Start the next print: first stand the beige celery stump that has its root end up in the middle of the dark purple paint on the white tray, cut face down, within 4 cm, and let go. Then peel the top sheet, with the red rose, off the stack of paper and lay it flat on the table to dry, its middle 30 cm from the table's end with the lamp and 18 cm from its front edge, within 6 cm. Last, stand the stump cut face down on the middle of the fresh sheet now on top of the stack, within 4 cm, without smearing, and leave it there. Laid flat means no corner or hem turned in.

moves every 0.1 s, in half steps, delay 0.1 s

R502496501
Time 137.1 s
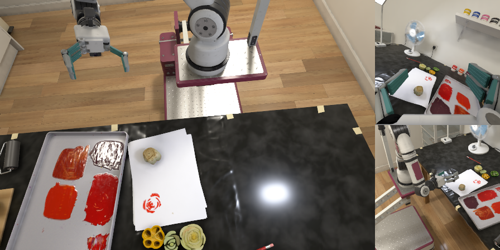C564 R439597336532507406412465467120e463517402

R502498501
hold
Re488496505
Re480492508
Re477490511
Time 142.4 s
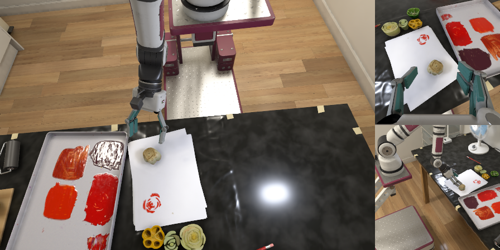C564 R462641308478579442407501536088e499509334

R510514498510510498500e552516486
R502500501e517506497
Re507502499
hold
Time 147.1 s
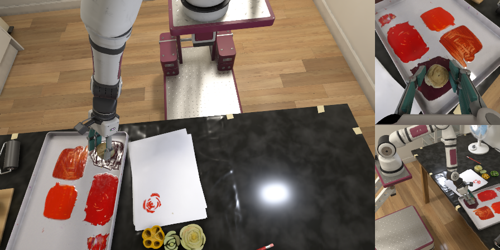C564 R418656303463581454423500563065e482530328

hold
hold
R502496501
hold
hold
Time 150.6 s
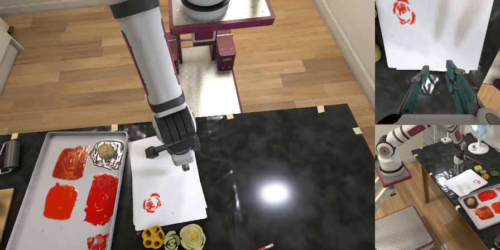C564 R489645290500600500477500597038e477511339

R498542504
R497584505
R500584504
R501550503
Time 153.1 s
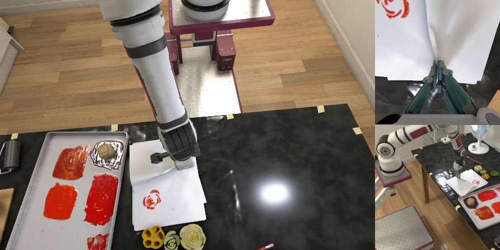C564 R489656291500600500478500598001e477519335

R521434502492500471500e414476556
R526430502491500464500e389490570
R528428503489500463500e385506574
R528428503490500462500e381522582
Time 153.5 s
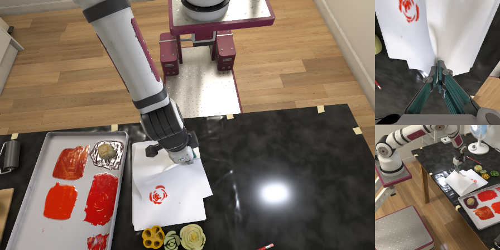C564 R495642291523597494479511597001e458515348

R529428501490500462500e388536581
R529424501488500461500e398546579
R527432500489500463500e412558568
R515456501494500477500e444542546
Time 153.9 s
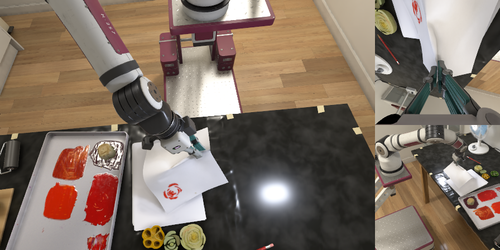C564 R501627291547587487484523596001e437523364

R506484501e479522514
hold
hold
R502498501
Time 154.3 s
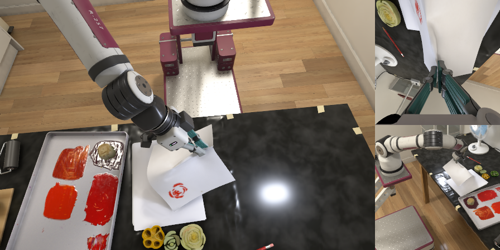C564 R501625291551585486485525596001e435526366

hold
hold
R504498502
hold
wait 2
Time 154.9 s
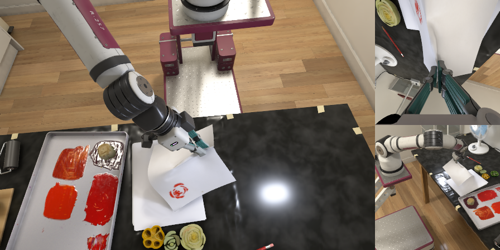C564 R502625291551585486484525596001e435526365

hold
R508496502
R547498505499504497500
R588500508499508493500
R609502510500510491500
R612502509500512491500
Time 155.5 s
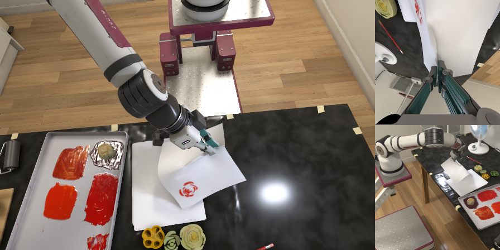C564 R514626292553583484489525596001e441523359

R609504510499512493500e554484451
R609506510499510493500e562484448
R605512510499510493500e583480441
R600520510502510496500e605470438
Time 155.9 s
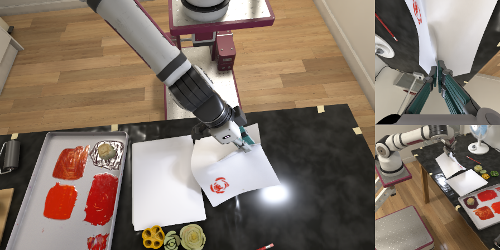C564 R538628294556580480498525597001e455519348

R592530508506506510500e639460435
R577534507510502525500e666452444
R572538507513500533500e676460456
R573542505512500535500
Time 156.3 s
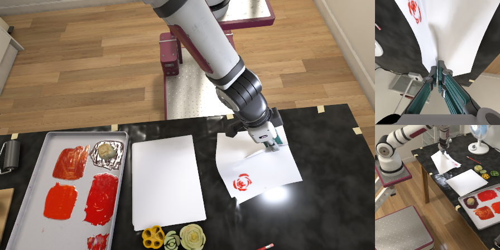C564 R556635296547587483500520598001e487512335

R578550505513500538500
R576554504513500538500
R575558506513502538500
R572558507513502538500
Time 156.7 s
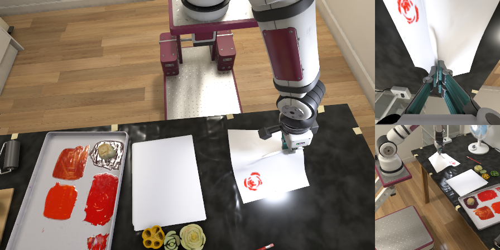C564 R571645297526596491496511599001e515514331

R562550506512500530500
R542540505508500520500
R523532503504500511500
R516530504501500507500
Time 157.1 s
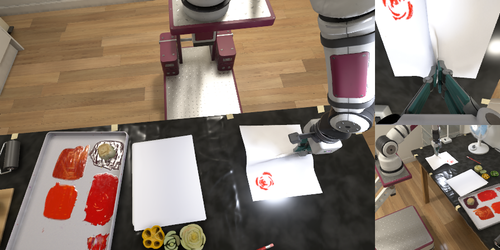C564 R584658298503600499495501600001e539527329

R510522503
R504508502501500503500
hold
hold
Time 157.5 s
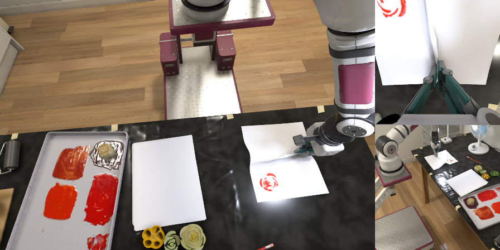C564 R586661298500600500495500600001e542531329

hold
hold
R499500502501500498512
R499502502501500498524
R499500502
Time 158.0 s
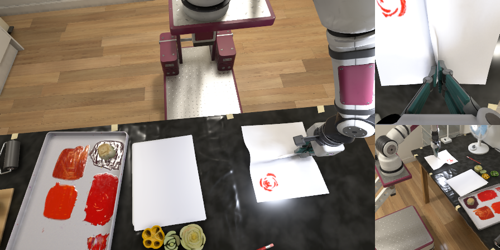C564 R586661297500600500495500600013e541531328

R498502504500500500525
hold
R498506504500500500514
hold
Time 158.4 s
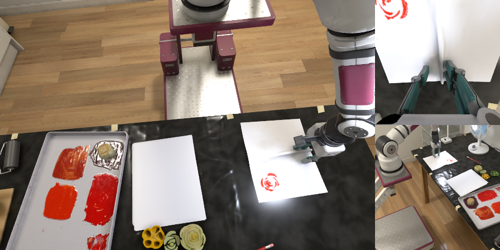C564 R586661297500600500495500600048e542531328

R497506505500500500515
R497508505
R498506504498500499516
R498508504
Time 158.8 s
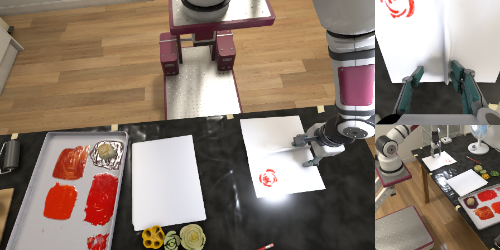C564 R586662298500600500495500600074e542531328

hold
hold
hold
R483470503
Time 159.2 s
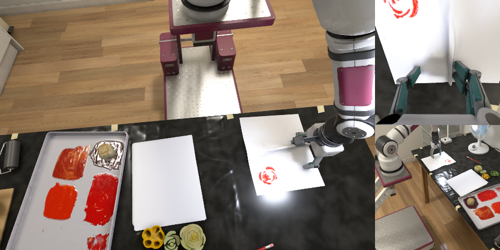C564 R586662298500600500495500600076e542531328

R463438502
R441430502496496503503
R423450506496490507506
R404468508496486509500
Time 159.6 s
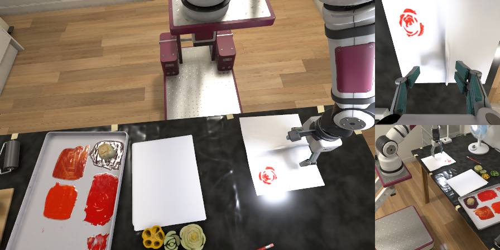C564 R575651298498600498491502600082e534519331

R393478509495486511500
R386482510494484513500
R387482511496484513500
R385484512495484515500
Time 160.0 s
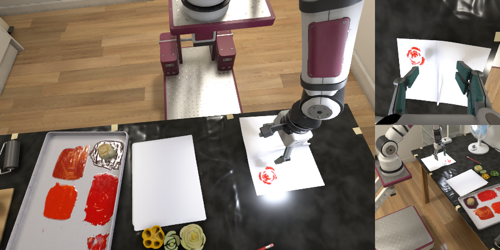C564 R551647300490599493479505598082e527509335

R388486514493484514500
R389486512494484513500
R387484511496484513500e490478515
R387486511495484515500e502482514
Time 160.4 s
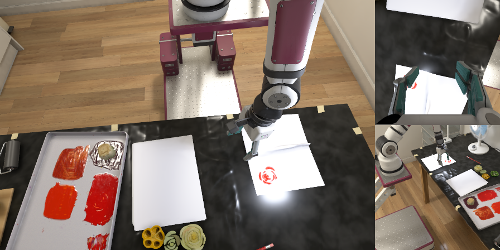C564 R527645302482597487467507594082e525503339

R392488511493484514500
R420492509496488509500
R447492507496492507500
R459496506499494506500e567512509
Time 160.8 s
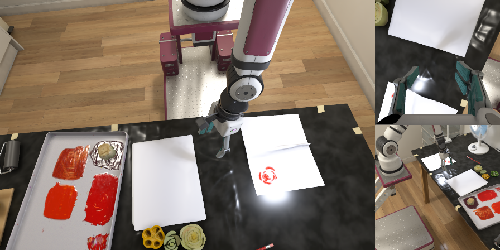C564 R508643304477595481458508590082e531501342

R464498509499496506500e604534512
R462496505497496505500e610544512
R458492504497494505500
R428492506496490509500
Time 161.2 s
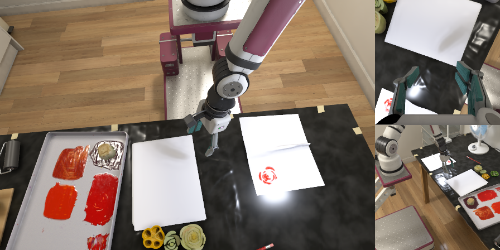C564 R500643305474594479454507589082e550509343

R399492510494486513500
R388490509493482514500e545592473
R386490508493482514500e518590464
R386492510493484514500e490588457
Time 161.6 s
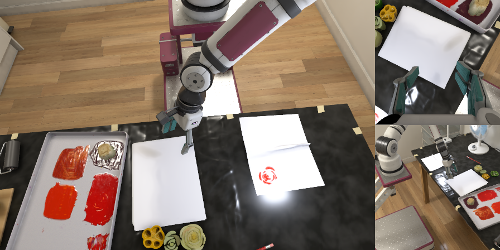C564 R477641306469590471443506582082e558526338

R386494513492484512500e472584453
R386496513494484513500e457584452
R388496514493484514500e443578454
R388496514491484513500e430574456
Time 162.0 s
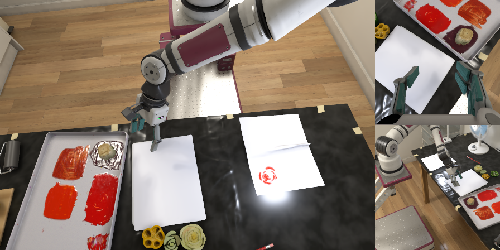C564 R453640308464586463433504574082e549543328

R386498513492484512500e418572459
R390500510494484513500e412566465
R397506505494486513500e411562471
R414528488494490508500e422560481
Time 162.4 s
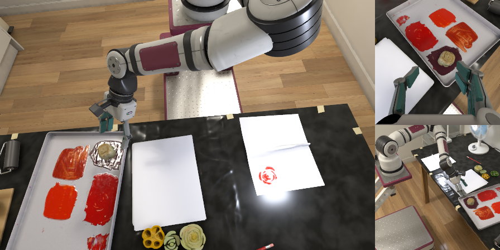C564 R429641309462580454424501565082e530557320

R436544475e440554490
R467532481499498502500e469534496
R492510494499500502500e494512499
hold
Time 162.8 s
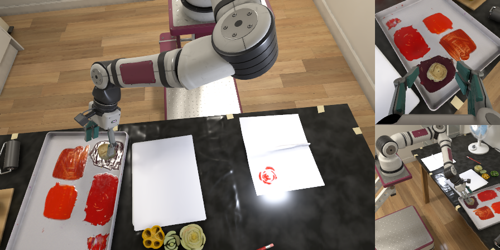C564 R420647306462579452422500563082e522564319

hold
R496520491500500500497
R490540484
R489544486500500500496
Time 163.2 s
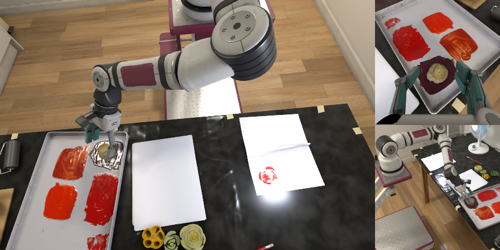C564 R419652304461579452422500563079e520567319

R493534492e495532502
R497518496
hold
hold
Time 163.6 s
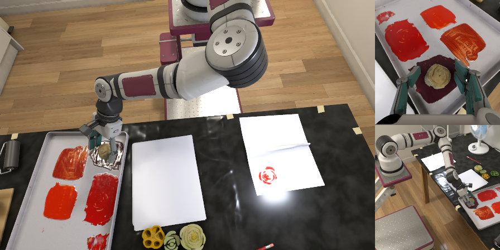C564 R418657302461579452422500563076e519571319

R499496502500500500467
hold
hold
R502498501
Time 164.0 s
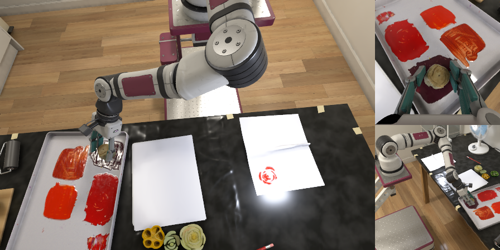C564 R418657302461579452422500563053e519571319

R502494501
R502476501
R500454500
R499442502e507462499
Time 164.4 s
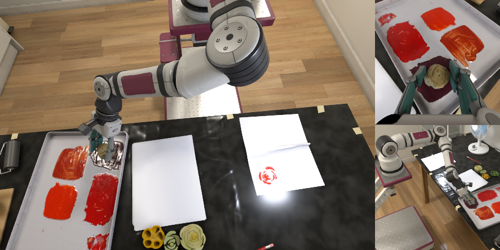C564 R418652302461579452422500563052e520567319

R499444502
R500466500
R499488502
hold
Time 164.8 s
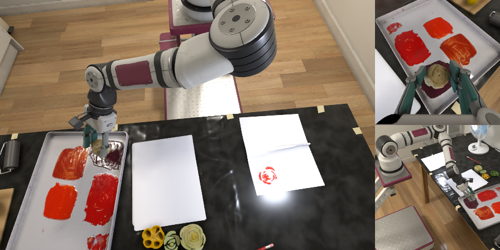C564 R418645302461579452422500563052e520562319

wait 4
R499496502
hold
R500496500
hold
hold
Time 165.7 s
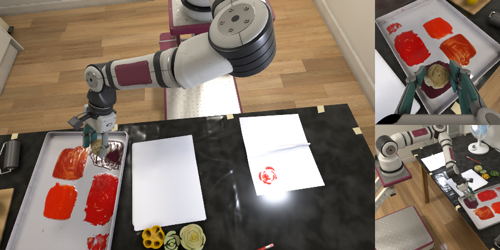C564 R418645302461579452422500563052e520562319

R541488485500492500500
R581482467500484500500e569486510
R601480459501480503500e587488514
R601484459500478500500e581486518
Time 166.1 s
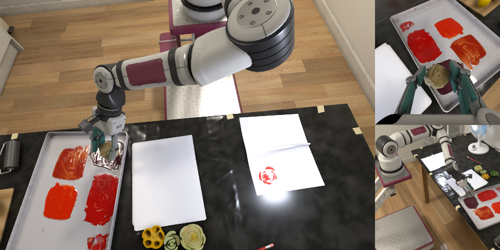C564 R432643296465579449417499555052e532560320

R598490460500478500500e572486521
R597494461500478500500e569488523
R600500461500478500500e568494525
R598504460501478498500e563498527
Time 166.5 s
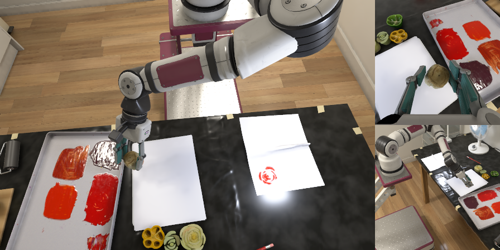C564 R454642288474579444409499541052e548557326

R593512461499478497500e555504525
R581522467498482499500e545512522
R553542479500488500500e527532513
R521556495e507548504
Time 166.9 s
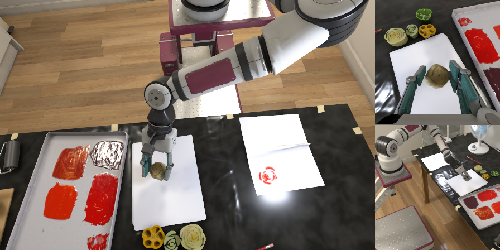C564 R470648281482579441404499529052e558560330

R504550502
R499530502498500499535
R498512504
R499502502
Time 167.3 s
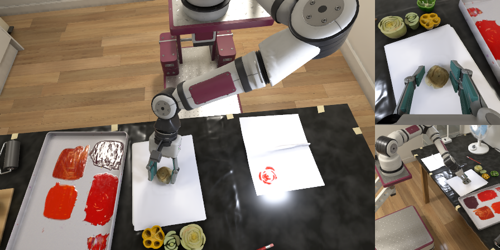C564 R471656281482579441404500528066e557566330

hold
hold
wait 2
R499466502
R499434502500500500503e508452502
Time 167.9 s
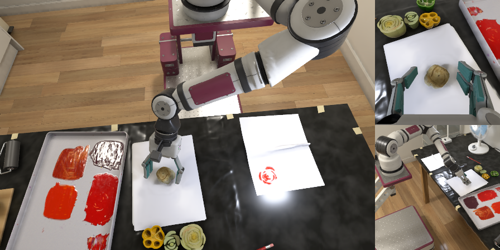C564 R471656281482579441404500528088e557565330

R503422508e513442506
R504422513500500500507e513440511
R505418521e515436514
R506418528500500500505e516436517
